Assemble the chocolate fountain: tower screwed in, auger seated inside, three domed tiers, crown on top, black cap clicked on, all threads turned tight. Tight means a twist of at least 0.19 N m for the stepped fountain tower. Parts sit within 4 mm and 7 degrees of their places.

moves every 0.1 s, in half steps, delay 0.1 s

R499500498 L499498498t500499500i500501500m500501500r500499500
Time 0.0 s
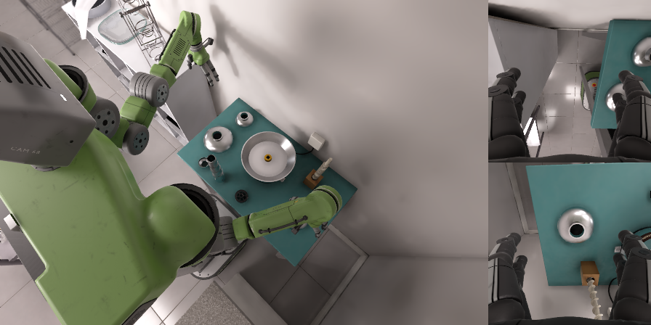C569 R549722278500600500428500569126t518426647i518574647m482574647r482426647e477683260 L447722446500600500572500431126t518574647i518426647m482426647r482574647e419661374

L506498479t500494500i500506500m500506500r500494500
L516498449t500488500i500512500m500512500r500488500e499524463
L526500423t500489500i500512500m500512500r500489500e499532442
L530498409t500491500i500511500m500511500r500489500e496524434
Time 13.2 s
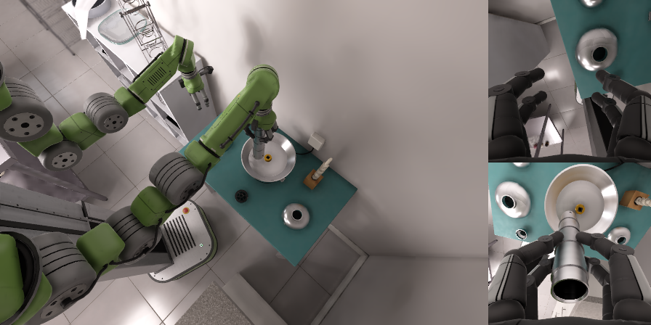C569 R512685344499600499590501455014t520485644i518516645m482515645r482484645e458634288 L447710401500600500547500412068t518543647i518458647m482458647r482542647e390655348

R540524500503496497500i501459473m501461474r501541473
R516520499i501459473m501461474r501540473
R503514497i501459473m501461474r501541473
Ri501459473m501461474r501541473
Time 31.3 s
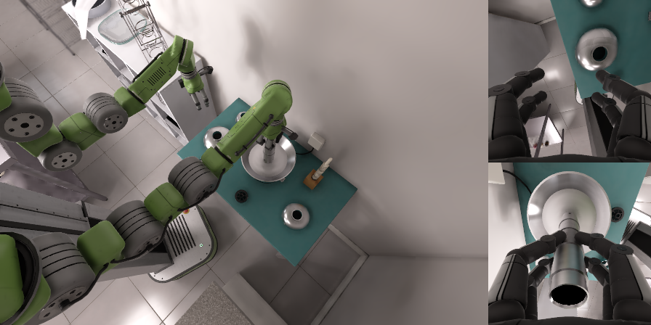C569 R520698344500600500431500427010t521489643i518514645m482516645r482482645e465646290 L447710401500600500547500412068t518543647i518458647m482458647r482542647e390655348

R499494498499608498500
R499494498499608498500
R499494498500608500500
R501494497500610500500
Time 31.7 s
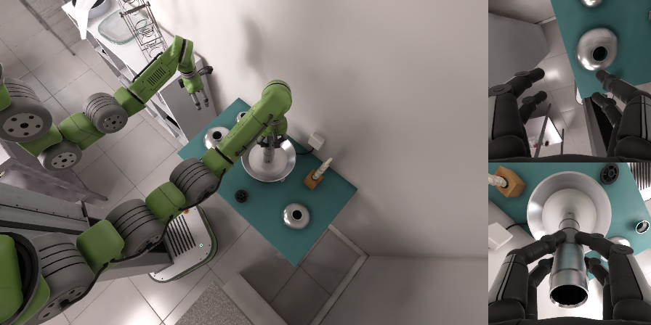C569 R519698344500600500400500497009t521489643i518515645m482516645r482483645e465648291 L447710401500600500547500412068t518542647i518458647m482458647r482542647e390655348

R501494497497610499500
R501494496497608499500
R501494496500608500500
R501494496500608500500
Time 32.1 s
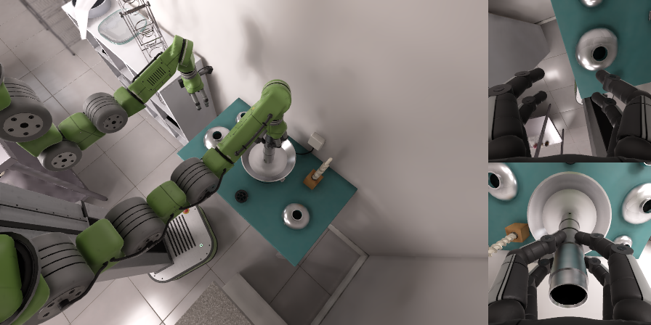C569 R519698345500600500427500568009t521489643i518515645m482516645r482482645e465649291 L447710401500600500547500412068t518543647i518458647m482458647r482542647e390655349

R501494496500608500500
R501494496500608500500
R501494496500610500500
R501494496500610500500
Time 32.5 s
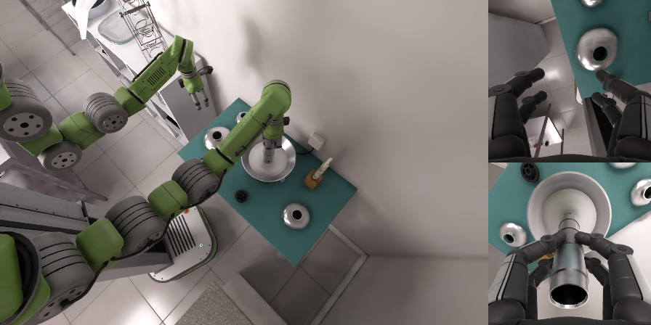C569 R519699345500600500496500600009t521489643i518514645m482516645r482482645e465651291 L447710401500600500547500412068t518543647i518458647m482458647r482542647e390655349

R500494494500608500500
R500494494500608500500
R500494494500610500500t498520488i500464477m500463477r500538477
R500494494501608502500t499507496i500481491m500480491r500522490
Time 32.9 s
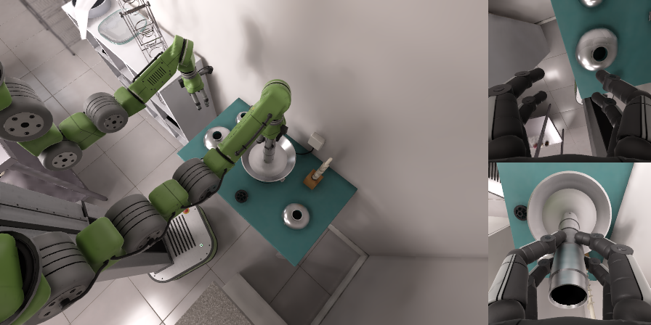C569 R520699345500600500568500573009t521489643i518514645m482516645r482482645e465651291 L447710401500600500547500412068t518543647i518458647m482458647r482542647e390655348

R498494494501584502500t499491502i500503500m500502500r500500499
R498494494500544500500t499486503i500512502m500510502r500492501
Rt498485503i500513502m500511502r500491501
Rt498488502i500512501m500510501r500492501
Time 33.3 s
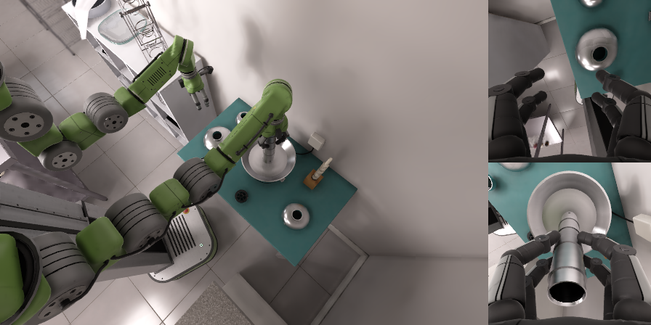C569 R520698345500600500594500533026t521478646i518521646m482521646r482478646e466651291 L447710401500600500547500412068t518543647i518458647m482458647r482542647e390655348

Rt498497501i500504501m500504501r500496501
Rt499501500i500499500m500501500r500500501
R499500496500492500500t499503500i500498500m500499500r500502500
R498500494500454500500
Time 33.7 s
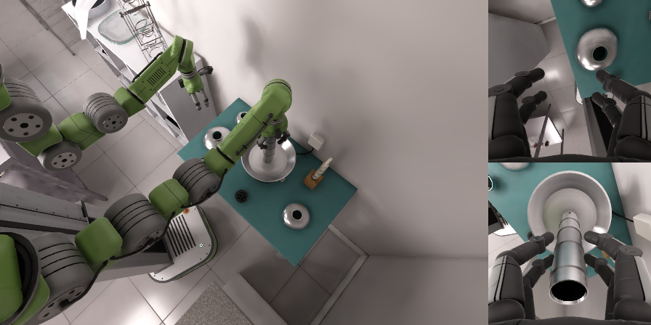C569 R520698345500600500594500534038t519473647i518527647m482527647r482473647e466651291 L447710401500600500547500412068t518542647i518458647m482458647r482542647e390655348

R496498495500412500500t500501500
R496498495500390500500
R497496497500386500500
R497498497500384500500
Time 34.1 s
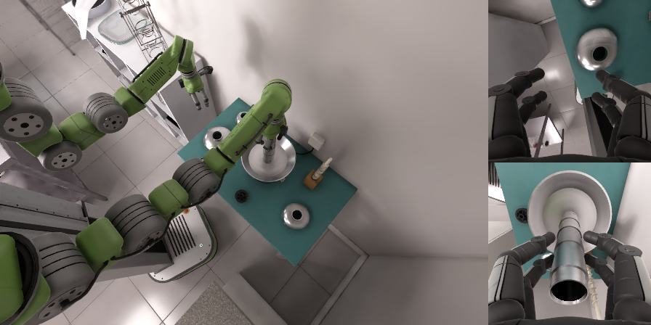C569 R520698345500600500557500582036t518474647i518526647m482527647r482474647e466651291 L447710401500600500547500412068t518543647i518458647m482458647r482542647e390655348

R499498496500384500500
R498500494501384502500
R499498496501384502500
R497498497500384500500
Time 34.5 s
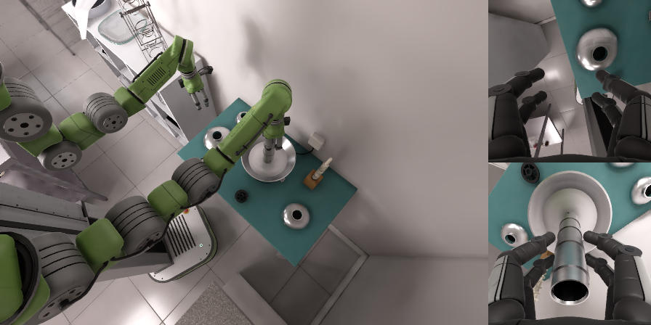C569 R520698345500600500478500597036t518474647i518526647m482527647r482474647e466650291 L447710401500600500547500412068t518543647i518458647m482458647r482542647e390655349

R497498497500386500500
R496498495500386500500
R499496496500384500500
R499498496502384499500
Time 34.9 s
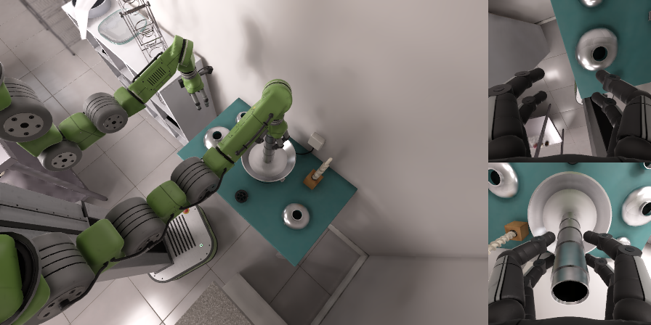C569 R520698345500600500413500550036t518474647i518526647m482527647r482474647e465648291 L447710401500600500547500412068t518542647i518458647m482458647r482542647e390655348

R499498496502384499500
R496498495500384500500
R497498497500386500500
R497498497500386500500
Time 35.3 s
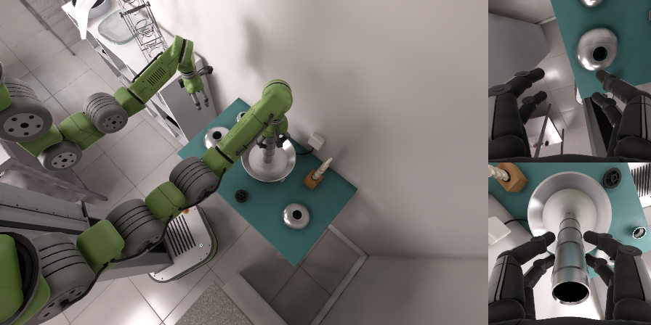C569 R520698345500600500405500469036t518474647i518526647m482527647r482474647e465647291 L447710401500600500547500412068t518543647i518458647m482458647r482542647e390655349

R499498496500386500500
R499496496502384499500
R499498496502384499500t500503500i500497500m500496500r500503500
R498498494500384500500t500509500i500491500m500491500r500509500
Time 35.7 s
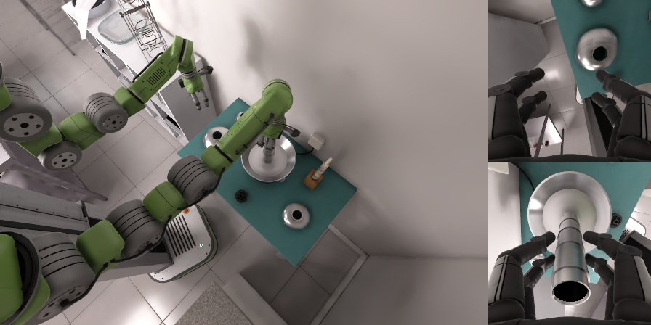C569 R520698345500600500459500409036t518474647i518526647m482527647r482474647e465644290 L447710401500600500547500412068t518542647i518458647m482458647r482542647e390655349

R497498497500392500500t500513500i500488500m500487500r500512500
R497498497500430500500t500504498i500494498m500494498r500506498
Rt500512494i500481492m500480491r500520491
Rt500523487i500466480m500465479r500536479
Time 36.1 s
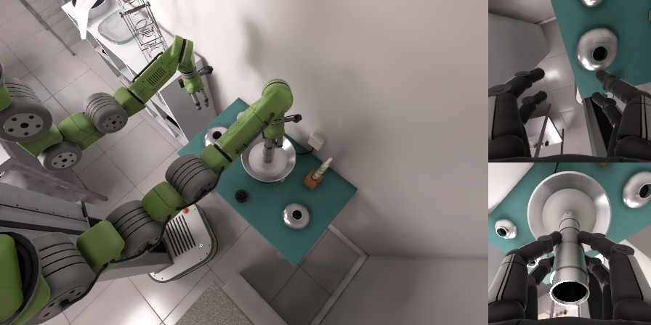C569 R520698345500600500519500402019t519482646i518518646m482518647r482481647e465641290 L447710401500600500547500412068t518542647i518458647m482458647r482542647e390655349

Rt500527485i500463477m500461476r500539476
Rt499527485i500462476m500461475r500540475
Ri500463477m500462476
R499492496t498527485i500461475m500460474r500541473
R499490496t498521489i500467482m500466481r500535480
Rt498517492i500472486m500471485r500530485
Rt498521490i500468483m500467482r500534481
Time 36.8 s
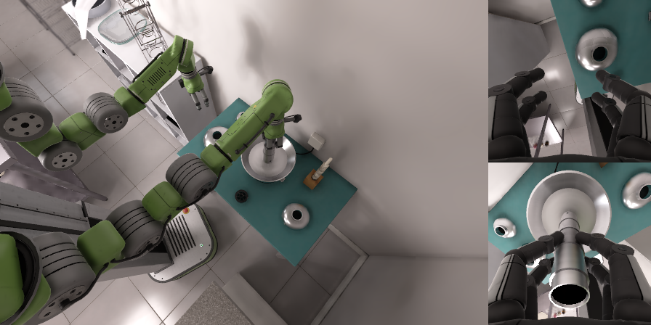C569 R520699345499600499519499402014t520486644i518515645m482516645r482483645e465641290 L447710401500600500547500412068t518543647i518458647m482458647r482542647e390655348

Rt498524487i500464478m500463477r500538477
Rt499527485i500461475m500460474r500541473
R499490496502508499500
R499490496502544499500
R499490496500582500500t498526485
R499490496499600498500
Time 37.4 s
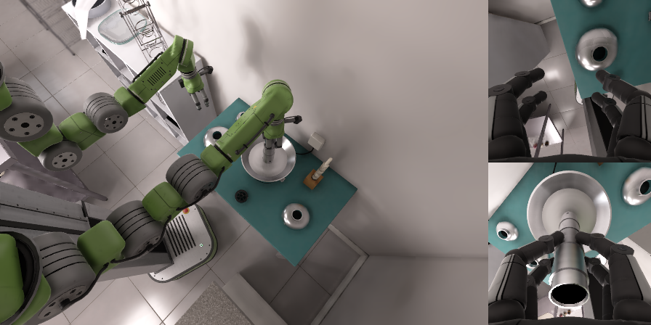C569 R520699345499600500507500400013t520486644i518515645m482516645r482483645e465642290 L447710401500600500547500412068t518543647i518458647m482458647r482542647e390655348

R499490496499604498500
R499490496501604497500
R499490496502604499500
R499490496500604500500
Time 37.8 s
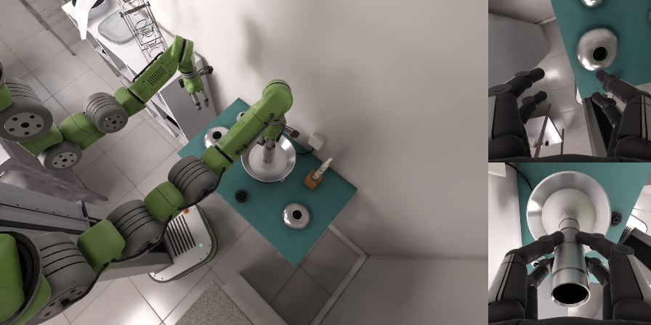C569 R520699345499600500439499421013t520486644i518515645m482516645r482484645e465645290 L447710401500600500547500412068t518543647i518458647m482458647r482542647e390655348

R499490496499604498500
R499490496499602498500i501461474m501459473r501541473
R499490496499602498500
R501490496499604498500
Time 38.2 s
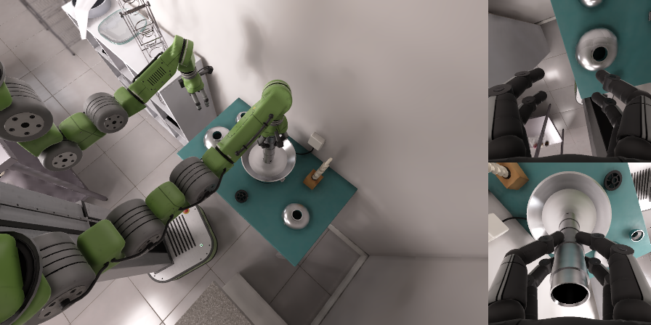C569 R520699345499600500401499483013t520486644i518515645m482516645r482484645e465648291 L447710401500600500547500412068t518543647i518458647m482458647r482542647e390655348

R501490496499604498500
R501490496500604500500
R501490496500602500500
R501490496499604498500i501461474m501459473r501541473
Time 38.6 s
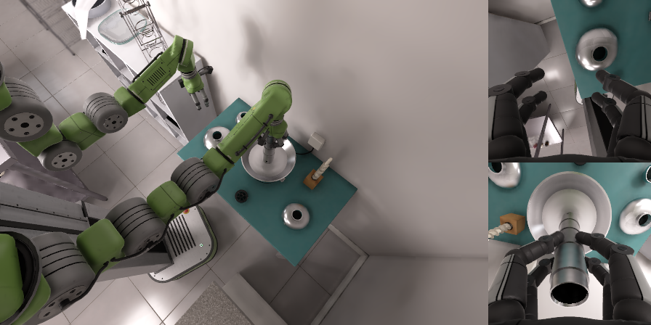C569 R520699345499600500416499554014t520486644i518515645m482516645r482484645e465649291 L447710401500600500547500412068t518543647i518458647m482458647r482542647e390655348

R501490496499596498500i501461474m501459473r501541473
R500490494499560498500
R500490494500530500500
hold
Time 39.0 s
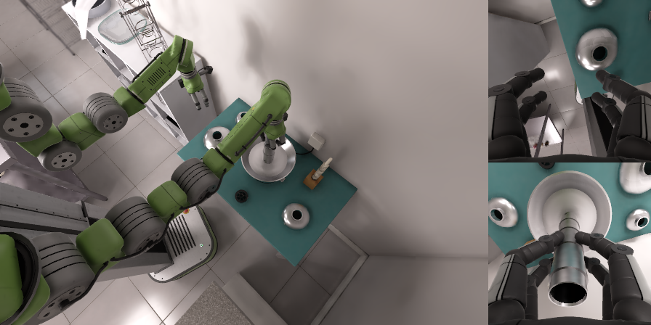C569 R520699345500600500452500588012t520486644i518515645m482515645r482484645e465650291 L447710401500600500547500412068t518543647i518458647m482458647r482542647e390655348

hold
Rt499519490i500471483m500470483r500531483
Rt500506498i500491497m500490497r500510497
R500492494500532500500t500499500i500501500m500501500r500499500
Rt499498500i500502500m500501500
Rt499498500i500503500m500501500r500497500
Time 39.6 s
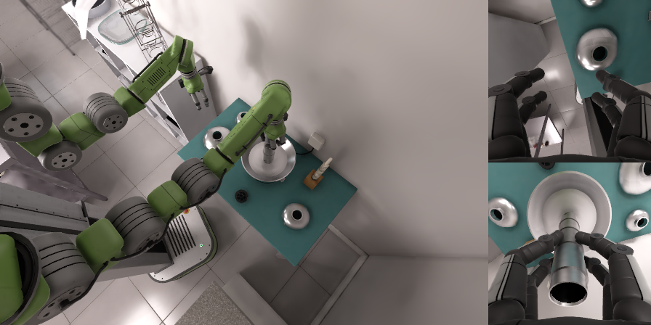C569 R520699345500600500452500588014t521485645i518515645m482517646r482484645e465650291 L447710401500600500547500412068t518543647i518458647m482458647r482542647e390655349

Rt499498500i500504500m500501500r500496500
Rt499493501i500510501m500506500r500491501
R500490494t499484501i500519501m500515500r500482501
Rt498478501i500527502m500519501r500474502
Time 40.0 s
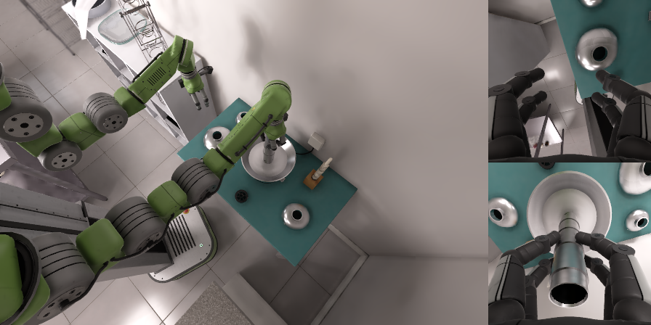C569 R520699345500600500452500588020t520479645i518515644m482521646r482484644e465650291 L447710401500600500547500412068t518543647i518458647m482458647r482542647e390655349

Rt499487501i500531502m500513501r500470502
Rt499496500i500535502m500505500r500466502
Ri500539502r500462502
Rt500501500i500543501r500457501
Ri500548501r500453501
Ri500552500r500449500
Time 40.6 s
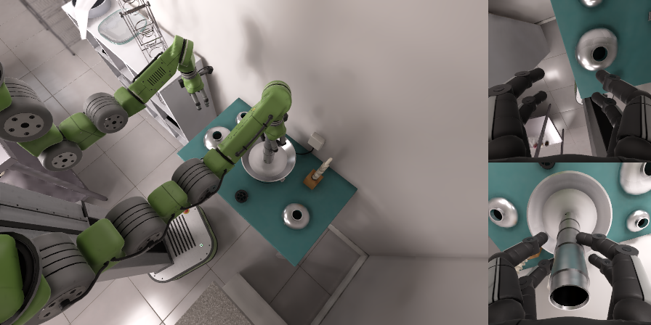C569 R520699345500600500452500588036t519464646i518516643m482535646r482484643e465650291 L447710401500600500547500412068t518543647i518458647m482458647r482542647e390655348

Ri500556499r500445499
Ri500558498r500443498
Ri500560498r500441498
Ri500561498r500440498
Ri500562498r500438498
hold
hold
Rr500438497
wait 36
R500486494500516500500
R500486494500502500500
R494498494498498501500i500499499r500502499
Ri500470504r500531504
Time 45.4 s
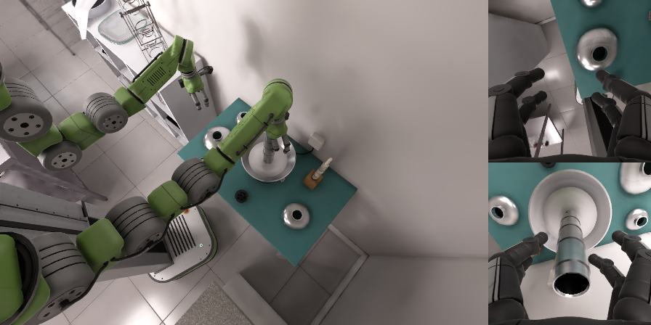C569 R520697345500600500450500587091t519464646i518571643m482535646r482429643e466649291 L447710401500600500547500412068t518543647i518458647m482458647r482542647e390655348

Ri500467504r500533504
Ri500479501r500520501
hold
Rr500504500
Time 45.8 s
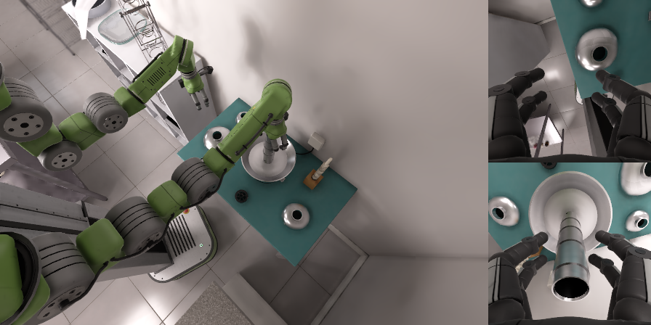C569 R520698344500600500451500587060t519464646i518540647m482535646r482460647e465649291 L447710401500600500547500412068t518543647i518458647m482458647r482542647e390655349

R497500497
R497502497
hold
hold
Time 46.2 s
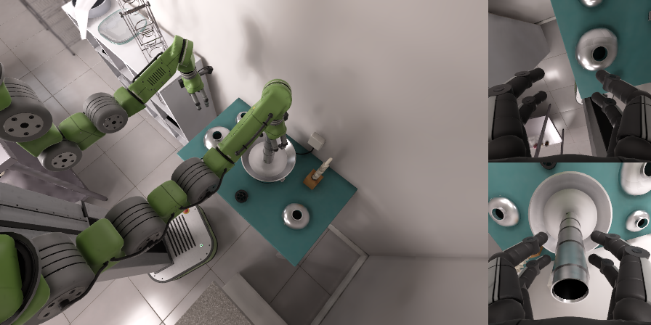C569 R520698345500600500451500587057t519464646i518536647m482535646r482463647e465650291 L447710401500600500547500412068t518543647i518458647m482458647r482542647e390655348

hold
R498470494502498499500 L505512488508494498500
R496440495501496497500t500502501i500497500m500498501r500503500 L510526478517486493500
R496412495500488494500t500508501i500491500m500492501r500508500 L511538467522480491500
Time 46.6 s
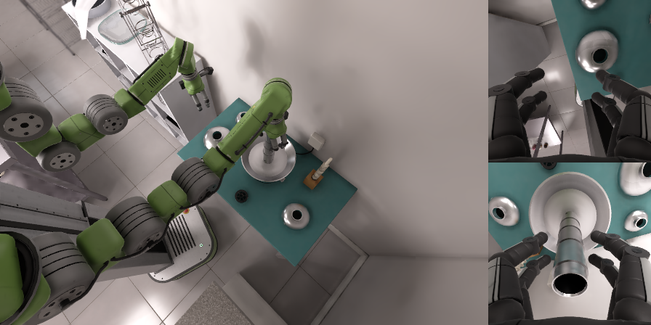C569 R520695345500600500450500587056t519464646i518536647m482535646r482464647e465649291 L448712400501600503549502413068t518542647i518458647m482458647r482542647e390656348

R494398495496478489500t500512500i500488500m500488500r500512500 L514542464526478488500
R494388495493470483500t500509500i500492500m500492500r500508500 L516546464527476485500
R493386498490464480500t500510497i500486496m500486496r500514496 L517548466527476485500
R494384500486460481500t500502500i500498500m500498500r500502500 L517550466527476485500
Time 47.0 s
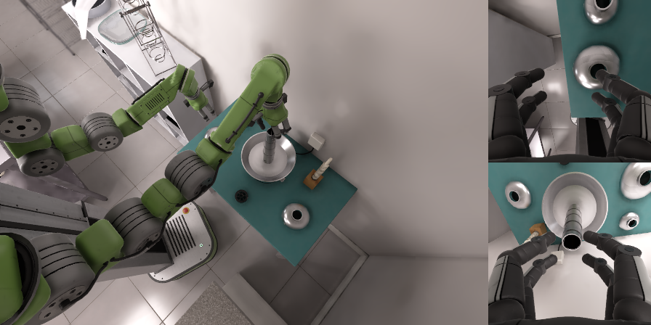C569 R520674344510599498437508577034t519475647i518526647m482525647r482474647e464641293 L452721394508597522563512424068t518542647i518458647m482458647r482542647e384666338

R497388499483458480500t500505499i500494499m500494499r500506499 L518550465526476483500
R510412493482458483500t500515495i500480493m500481493r500520493 L518548465526478482500
R531440484481454485500t500503499i500495499m500496499r500504499e495432497 L517548466526478482500
R557482476482450489500t500495502i500506502m500506502r500494502 L515546468526478482500
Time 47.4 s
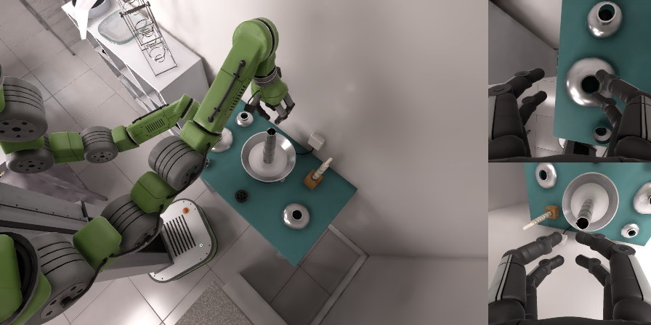C569 R521654344524597492419525553008t519487643i518511643m482511642r482489643e460626295 L456731388513590541577517438068t518542647i518458647m482458647r482542647e377674331

R580514469485446492500 L515542468525480480500
R594540465485444492500 L510536472527484479500
R596542464486444490500m500503501 L507524477529486478500
R582544466485446486500 L503518482528488477500
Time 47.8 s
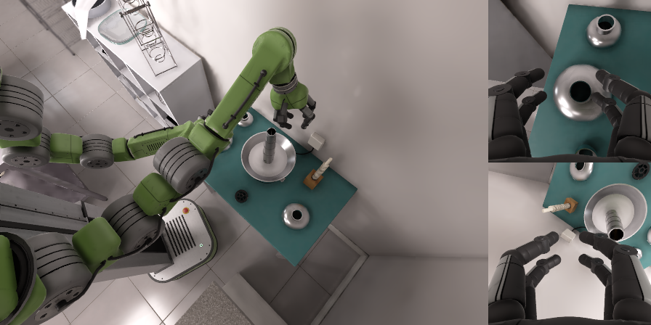C569 R539656338534594492407535514026t519478647i518521646m482521646r482479646e465623292 L459740383518578560586516452068t518542647i518458647m482458647r482542647e373679327

R564544470481448481500 L499516484528488477500
R546542473476450476500 L497516484528490475500
R535542477470452472500 L500514485528492475500
R530542480468454470500e487542492 L500514485526494475500e493536498
